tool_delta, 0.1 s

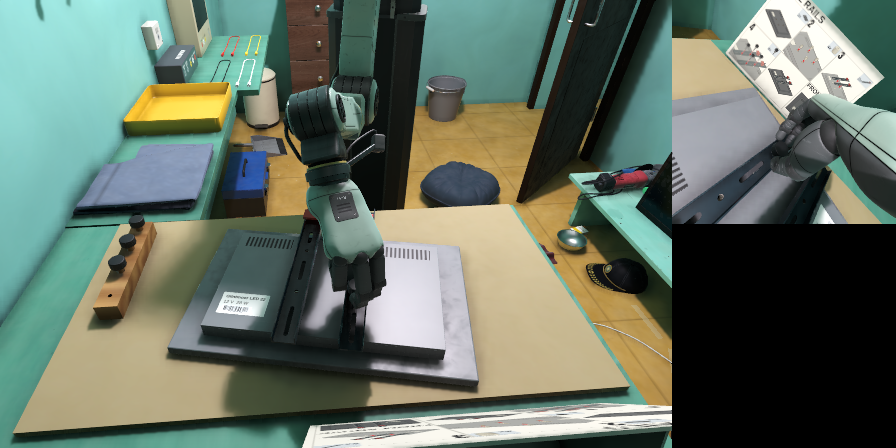R 27 487 464, 0 100 0, 34 0 -94, 30, tips 19 32 149, 31 80 150, 8 81 150, -13 48 80. Base. Camera 595, -1 62 78, 100 1 0

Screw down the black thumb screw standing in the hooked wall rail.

R499500500500501463492t500505500i500495500m500496500r500500500 B500500500
